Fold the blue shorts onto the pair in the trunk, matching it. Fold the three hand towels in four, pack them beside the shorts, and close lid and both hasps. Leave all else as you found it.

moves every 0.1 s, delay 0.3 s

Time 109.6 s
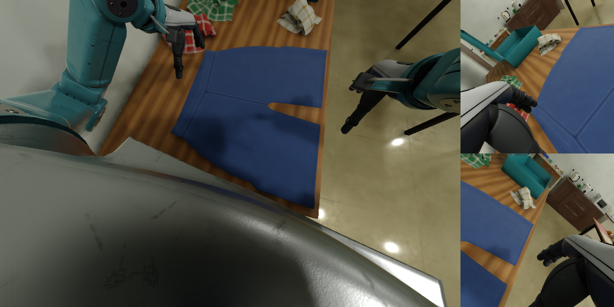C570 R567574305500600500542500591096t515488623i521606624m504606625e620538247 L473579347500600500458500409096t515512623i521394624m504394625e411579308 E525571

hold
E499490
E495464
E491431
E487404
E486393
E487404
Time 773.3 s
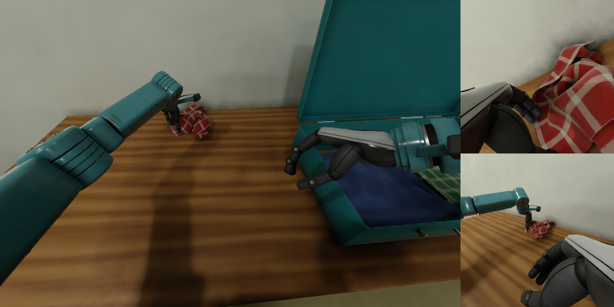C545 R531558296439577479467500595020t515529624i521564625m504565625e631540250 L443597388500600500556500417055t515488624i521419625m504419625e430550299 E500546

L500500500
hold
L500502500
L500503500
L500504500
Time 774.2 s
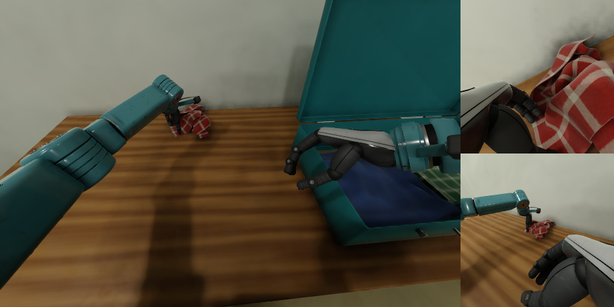C545 R531558296439577479467500595020t515529624i521564625m504565625e631540250 L443598388500600500556500417055t515488624i521419625m504419625e431551299 E500546

Lm501499501
L500505500
hold
hold
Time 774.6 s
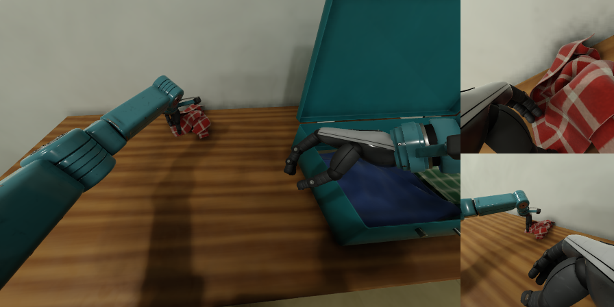C545 R531558296439577479467500595020t515529624i521564625m504565625e631540251 L443599389500600501556501417055t515488624i521418625m504418625e431551299 E500546

hold
Lt500495500i500505500m500504500
Lm500505500
Li500505500
Lt500495500i500505500m500505500
L500504499i500505500m500505500
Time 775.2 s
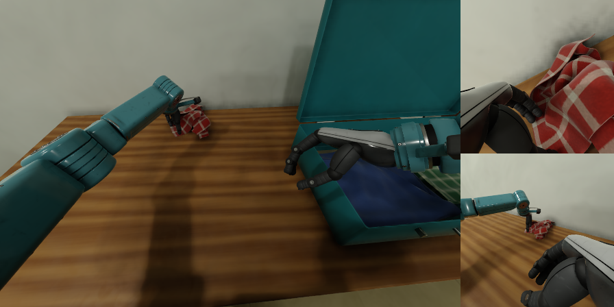C545 R531558296439577479467500595020t515529624i521564625m504565625e631540251 L443599389500600501556501417053t515488624i521420625m504419625e431551299 E500546

Lt501495500i500505500
Li500505500m500504500
L499505500t501496500i500505500m500504500
Lt500496500i500505500m500504500
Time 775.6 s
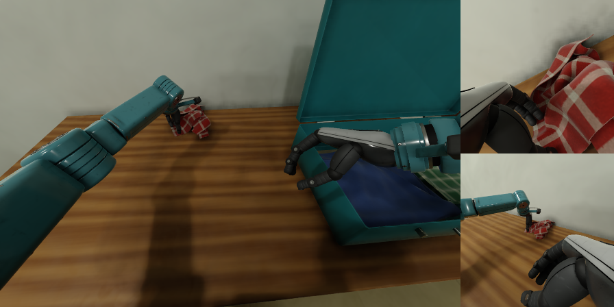C545 R531558296439577479467500595020t515529624i521564625m504565625e631540250 L443599388500600501556501417043t514484624i521426625m504426625e431551299 E500546

Lt500495500i500505500m500504500
Li500505500m500504500
L499504499t500495500i500505500m500504500
Lt501495500i500505500m500504500
Lt501495500i500505500m500504500
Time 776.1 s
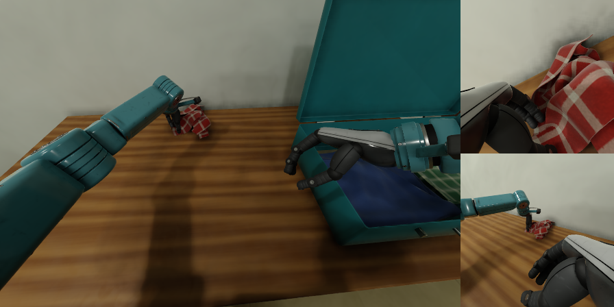C545 R531558296439577479467500595020t515529624i521564625m504565625e631540251 L443599389500600501556501417035t515481624i521431625m504431625e431551299 E500546

L499505500t500495500i500506500m500504500
Lt500495500i500506500m500504501
Lt500495500i500506500m500504501
Lt500494500i500506500m500505500
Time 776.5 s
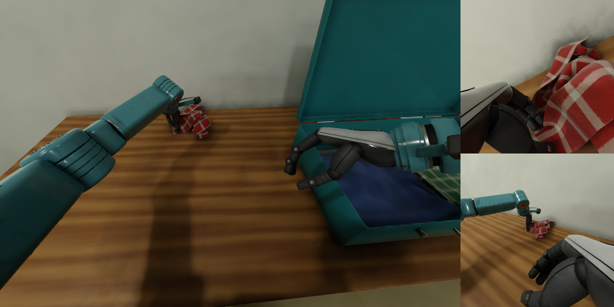C545 R531558296439577479467500595020t515529624i521564625m504565625e631540250 L443599388500600501556501417026t515477624i521437626m504435625e431551299 E500546

L500505499t500494500i500506500m500505500
Lt500494500i500507500m500505500
Lt500494500i500507499m500505500
Lt500494500i500507498m500505500
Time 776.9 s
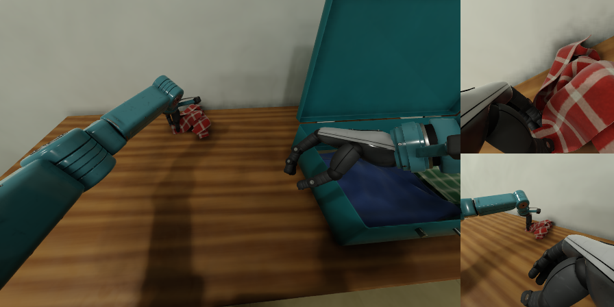C545 R531558296439577479467500595020t515529624i521564625m504565625e631540251 L443598389500600501556501417015t515472625i521443626m505440625e431551299 E500546

Lt500494500m500505500
L499504500t501493500m500505500
Lt501498499m500506499
Lt501495499i499501500m500501499
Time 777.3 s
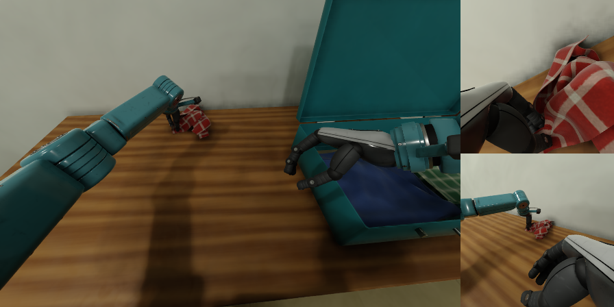C545 R531558296439577479467500595020t515529624i521564625m504565625e631540251 L443598389500600501556501417003t515466625i521450626m505446625e431551299 E500546

Lt501490497i499504498m500503498
Lt502486496i499507497m500503498
Lt502486496
L499505500
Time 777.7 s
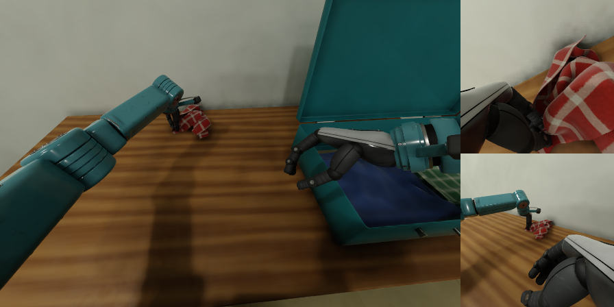C545 R531558296439577479467500595020t515529624i521564625m504565625e631540250 L443598389500600501556501417000t514465625i521450626m504450625e431551299 E500546

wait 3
L499504499
hold
hold
L499505500
hold
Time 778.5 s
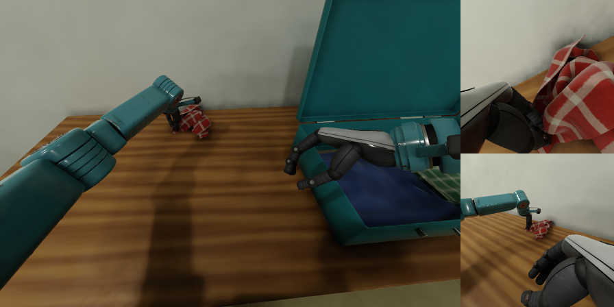C545 R531558296439577479467500595020t515529624i521564625m504565625e631540251 L443598388500600501556501417000t514463625i522450625m504449625e431551299 E500546

hold
L499504500
hold
hold
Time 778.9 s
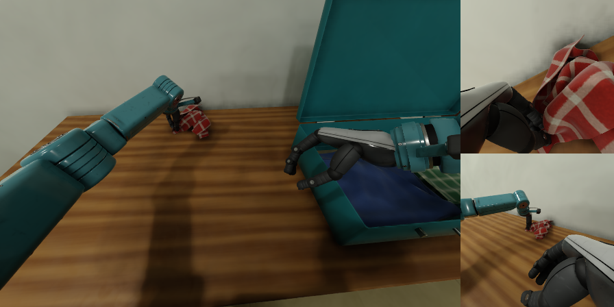C545 R531558296439577479467500595020t515529624i521564625m504565625e631540251 L443598389500600501556501417000t514463625i522450625m504449625e431551299 E500546

hold
L499505500
hold
hold
hold
hold
L499504500
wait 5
L499505500
hold
hold
hold
hold
L499504500
hold
hold
L500495500
L499489499
L500479498
L500472497499501500500
L501468495499503500500
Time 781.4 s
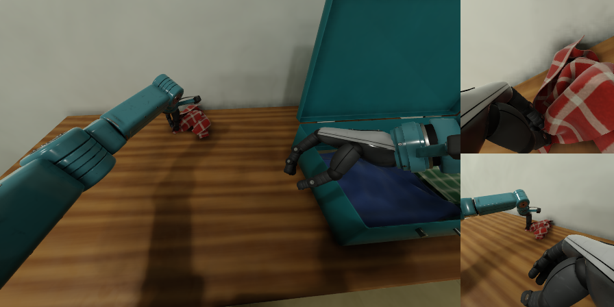C545 R531558296439577479467500595020t515529624i521564625m504565625e631540250 L443597388500600500556500417000t514463625i522450625m504449626e431551299 E500546

L502469492500505500500
L502471489500505500500
R500500500 L504472486500505500500
L505474483499505500500
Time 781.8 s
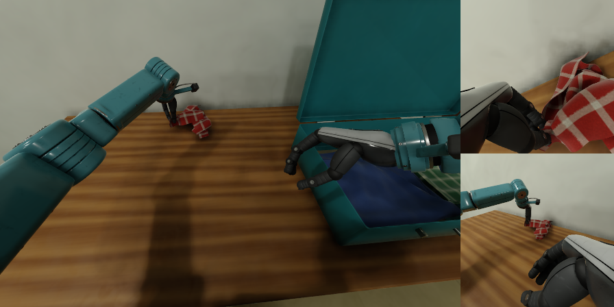C545 R531558296439577479467500594020t515529624i521564625m504565625e631540250 L444586387500600500553500415000t514463625i522450625m504449626e428547299 E500546

L505475481499505500500
L506477480500505500500e484493496
L507479479500505500500
L506482479499504500500
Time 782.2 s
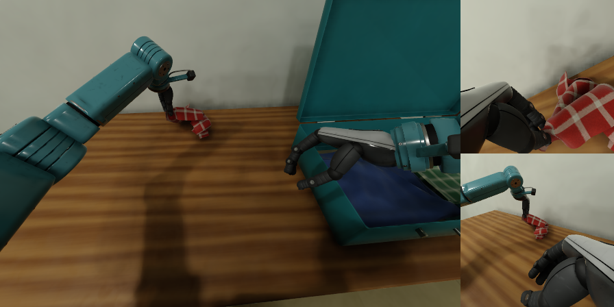C545 R531558296439577479467500594020t515529624i521564625m504565625e631540250 L445574380500600500547500412000t514463625i522450625m504449626e421545298 E500546

L505485481499503499500
L504489485499502500500
L503493489499502500500
L502496494
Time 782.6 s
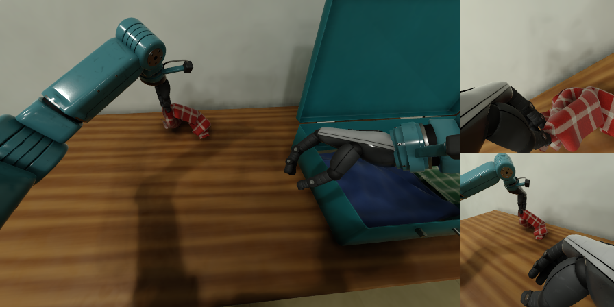C545 R531558296439577479467500595020t515529624i521564625m504565625e631540250 L448566372500600500541501409000t514463625i522450625m504449626e415543296 E500546

hold
hold
hold
L501500500
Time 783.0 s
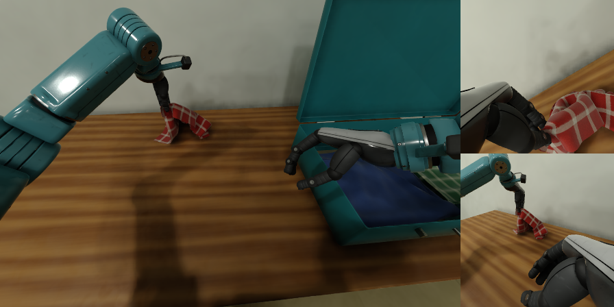C545 R531558296439577479467500595020t515529624i521564625m504565625e631540250 L449563368500600500539500408000t514463625i522450625m504449626e413543295 E500546

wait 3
L503492494500504501500
L507483487500508503500
L510474479500512504500
L512469475499515505500
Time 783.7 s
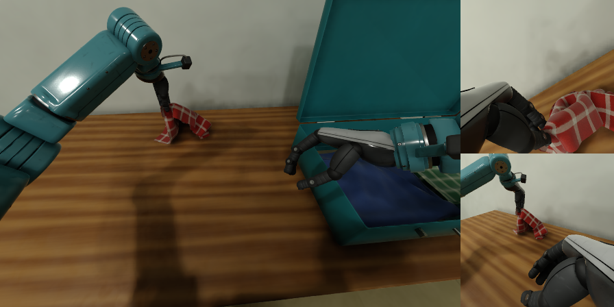C545 R531558296439577479467500595020t515529624i521564625m504565625e631540250 L449563368500600500539500408000t514463625i522450625m504449626e413543295 E500546

L513467473498517506500e495479499
L513468474498517506500e493471497
L512470474499517506500e492468495
L511471475499517506500e492468493
